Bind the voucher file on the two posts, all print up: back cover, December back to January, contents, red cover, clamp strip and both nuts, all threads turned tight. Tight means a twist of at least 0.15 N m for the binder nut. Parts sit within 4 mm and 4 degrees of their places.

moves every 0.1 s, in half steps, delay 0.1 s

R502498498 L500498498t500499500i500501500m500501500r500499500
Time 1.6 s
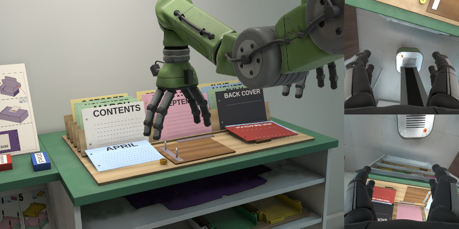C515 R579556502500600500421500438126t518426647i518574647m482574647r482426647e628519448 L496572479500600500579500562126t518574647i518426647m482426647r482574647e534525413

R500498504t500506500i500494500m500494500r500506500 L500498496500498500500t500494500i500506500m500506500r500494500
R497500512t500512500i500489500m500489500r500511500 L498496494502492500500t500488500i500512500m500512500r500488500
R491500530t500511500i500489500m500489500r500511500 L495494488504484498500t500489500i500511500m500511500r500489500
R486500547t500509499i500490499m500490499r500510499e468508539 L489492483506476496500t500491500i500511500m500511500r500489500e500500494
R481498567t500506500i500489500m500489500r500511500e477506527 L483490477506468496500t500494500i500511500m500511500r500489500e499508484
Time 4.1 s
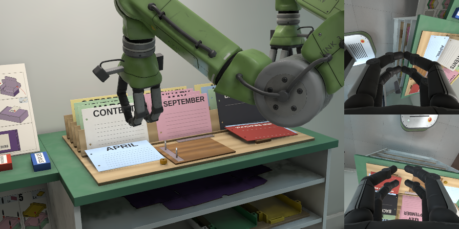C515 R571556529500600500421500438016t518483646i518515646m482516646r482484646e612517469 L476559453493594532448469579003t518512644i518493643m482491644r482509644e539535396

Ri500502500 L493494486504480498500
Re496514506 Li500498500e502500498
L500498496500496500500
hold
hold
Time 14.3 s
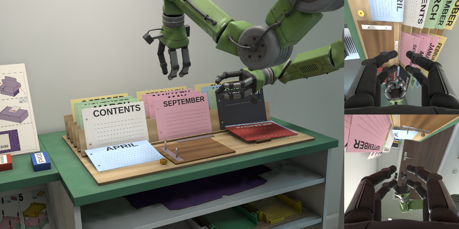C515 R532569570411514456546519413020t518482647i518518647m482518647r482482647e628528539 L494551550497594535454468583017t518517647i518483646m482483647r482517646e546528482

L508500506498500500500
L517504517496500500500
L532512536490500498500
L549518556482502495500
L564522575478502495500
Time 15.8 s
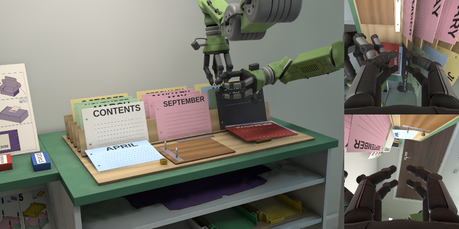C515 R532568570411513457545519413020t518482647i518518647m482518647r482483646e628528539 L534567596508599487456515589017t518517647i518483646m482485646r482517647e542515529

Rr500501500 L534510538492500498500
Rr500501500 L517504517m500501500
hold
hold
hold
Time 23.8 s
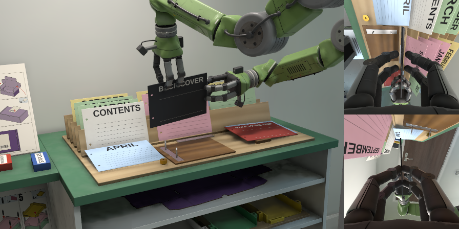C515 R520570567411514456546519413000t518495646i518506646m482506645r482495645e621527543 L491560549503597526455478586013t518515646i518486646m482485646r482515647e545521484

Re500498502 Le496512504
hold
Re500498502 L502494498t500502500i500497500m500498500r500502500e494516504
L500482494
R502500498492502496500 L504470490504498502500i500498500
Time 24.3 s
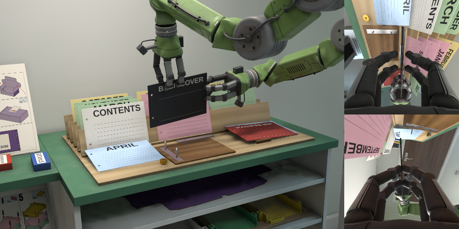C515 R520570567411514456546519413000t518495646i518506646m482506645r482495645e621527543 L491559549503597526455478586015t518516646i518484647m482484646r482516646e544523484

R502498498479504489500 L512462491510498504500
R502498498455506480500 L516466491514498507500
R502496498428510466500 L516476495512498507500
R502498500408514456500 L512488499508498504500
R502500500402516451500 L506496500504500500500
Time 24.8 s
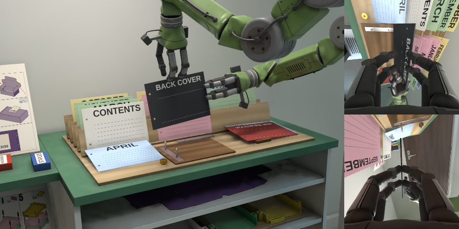C515 R520570567411514456542485410000t518495646i518506646m482506645r482495645e620525544 L493552548498594533454470584017t518517646i518483647m482483646r482517646e548524481

R502500500404516453500e498492504 Le500498500
R500498498412514458500i500456463m500458466 L500500498
R504502496430512467500
R510508492455508480500
R521522487473504489500
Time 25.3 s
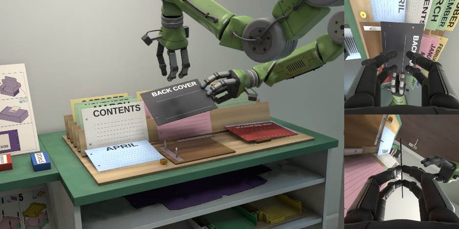C515 R520571567411515457509413452000t518495646i518506646m482506645r482495645e619522545 L493552548498594535454468583017t518517646i518483647m482483646r482517646e548524480

R531534481477502489500
R537544478473504487500
R539550474469506484500
R539548474467506486500
R537546476469504486500
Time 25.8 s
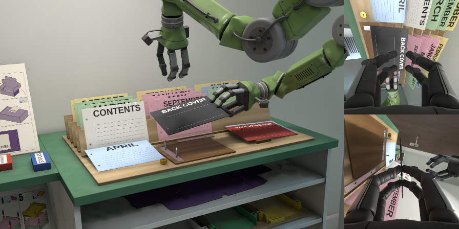C515 R528581562411514457497403475000t518495646i518506646m482506645r482495645e622524543 L494552548498594535454468583017t518517646i518483647m482483646r482517646e548524480

R533542478473504487500
R525532481479502489500
R517520487486502493500
R508508494
hold
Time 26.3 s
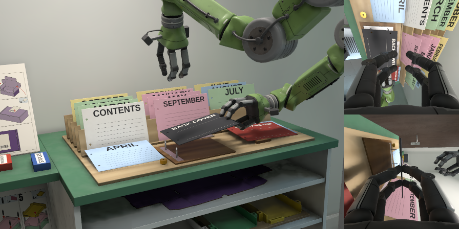C515 R534590558411514457487401494000t518495646i518506646m482506645r482495645e624526543 L494552548498594535454468583017t518517646i518483647m482483646r482517646e548524480

hold
R500498500500498498500
R496498498502498496500e500502498
R492498498504496494500e500502496
R488498495504494492500e498500496
R490496498502494492500e498500498
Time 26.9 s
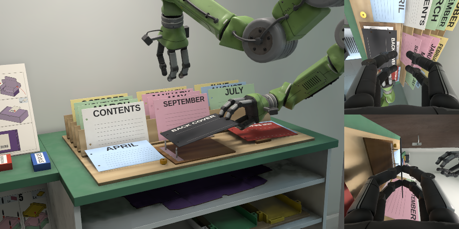C515 R534590558412516456485401493000t518495646i518506646m482506645r482495645e624526542 L494552548498594535454468583017t518517646i518483647m482483646r482517646e548524480

R494498498502496494500
R498506498
R500512498
R500512498
R500510500
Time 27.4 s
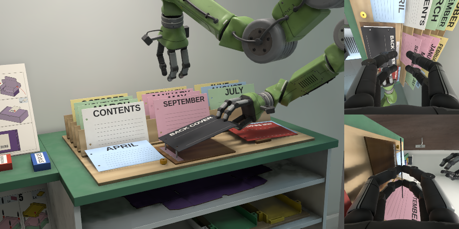C515 R532591558414522453481402490000t518495646i518506646m482506645r482495645e623527542 L494552548498594535454468583017t518517646i518483647m482483646r482517646e548524480

R500508500
R502508500
R502506500
R502506498
R502504498
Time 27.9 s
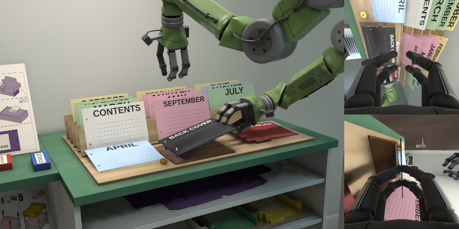C515 R531594558414522453481402490000t518495646i518506646m482506645r482495645e621528544 L494552548498594535454468583017t518517646i518483647m482483646r482517646e548524480

hold
hold
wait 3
R504498498
hold
hold
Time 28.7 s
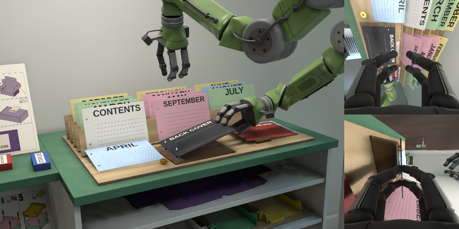C515 R532594558414522453481402490000t518495646i518506646m482506645r482495645e621528544 L494552548498594535454468583017t518517646i518483647m482483646r482517646e548524480

hold
Rt500517491i500474485m500476487r500523487e496490506 L498508506498500502500t500506500i500494500m500494500r500506500e498492502
Rt500499500i500499500m500499500r500501500 L491520516496500504500t500512500i500489500m500489500r500511500
R502500500i500501500m500501500r500499500 L483542527490500506500t500516500i500484500m500484500r500516500
R502504498t500499500i500501500m500501500r500499500 L478566533484500505500t500516500i500484500m500484500r500516500
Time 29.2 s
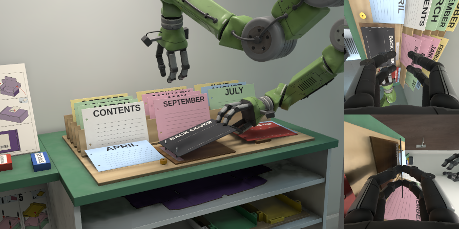C515 R532594558414522453481402490000t518494646i518507647m482507646r482494646e621527545 L493553549497594533455469584028t518522647i518478647m482478646r482522646e548523481

Rt500499499i500501499m500501499r500499499 L481586525478502509500t500510500
Rt500501499i500498499m500499499r500502499 L490600508475502511500
R502500500502500496500t500496499i500505499m500504499r500496499 L501604480473502513500i500497500m500497500r500503500
R504498498504500492500t500489500i500513499m500511500r500488500 L512600459475500511500
R504498498507500486500t500488501i500513500m500511501r500486500 L521586443480500509500
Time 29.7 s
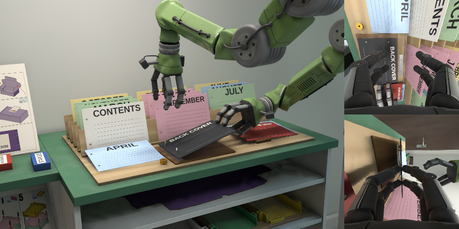C515 R531595558414523453480403490002t518491646i518509646m482509646r482491646e621527544 L488576553491599514457483589059t518538647i518463647m482463646r482537646e544528486

R506500498509500480500t500492501i500508501r500491501 L523568441484502507500
R508500502511500481500r500497501 L518546453488502507500
R514498505509500482500 L513528471492500504500
R523498511r500501500 L507512486496500502500
R535496520
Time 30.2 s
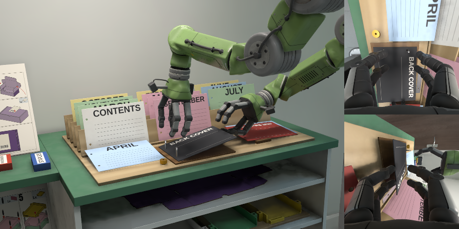C515 R533596558419538456466408483026t518479647i518521647m482520647r482479647e623523541 L492592541485599501459493591059t518538647i518462647m482462646r482538646e550531480

R544492536500502506500
R548486552501504514500
R549484562501506520500
R545482562501506522500
R534486548499506516500
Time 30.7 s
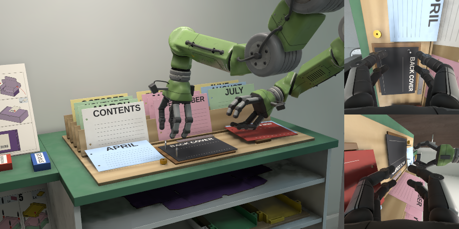C515 R544593569415533458471406483026t518479647i518521647m482520647r482479647e627523544 L492592540485599500459494591059t518538647i518462647m482462646r482538646e550532480

R521492531500504510500
R509496512
hold
hold
hold
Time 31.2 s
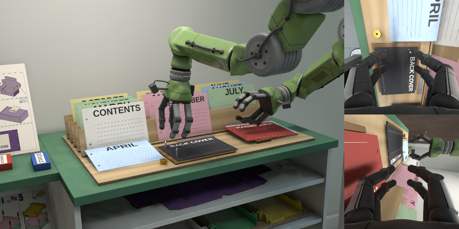C515 R549591577412526461479403484026t518479647i518521647m482520647r482479647e628525548 L493592540485599500459494591059t518538647i518462647m482462646r482538646e550532480

hold
hold
R500500500
hold
hold
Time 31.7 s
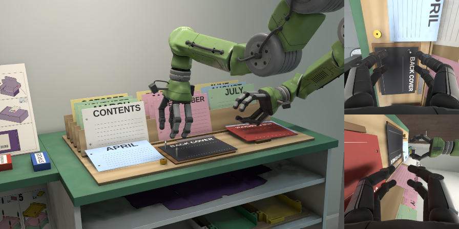C515 R548591577412526461479404484026t518479647i518521647m482520647r482479647e628525548 L493592540485599500459494591059t518538647i518462647m482462646r482538646e550532480

hold
B500497500
B500488500
B500475500
B500462499
B499452499
